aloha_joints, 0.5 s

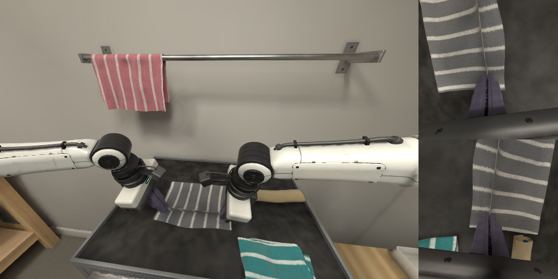R joints 106 13 -105 103 91 -64 -9, 436 50 991, 20 21 -96, 96 14 23, 2. L joints 109 70 -109 129 87 -71 -23, 407 246 992, 24 -14 -96, -97 -15 -22, 2. Torso joints 402. Base. Head 15 28. Camera 158 24 1399, 85 23 -47, 26 -97 0
[1.907, 1.220, -1.894, 2.254, 1.520, -1.246, -0.402, 0.02, 1.853, 0.230, -1.830, 1.799, 1.591, -1.111, -0.153, 0.02, 0.402, 0.000, 0.000, 0.000, 0.263, 0.488]

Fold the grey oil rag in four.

[1.882, 1.228, -1.906, 2.271, 1.500, -1.229, -0.390, 0.27, 1.839, 0.230, -1.843, 1.812, 1.590, -1.103, -0.143, 0.27, 0.402, 0.000, 0.000, 0.000, 0.262, 0.488]
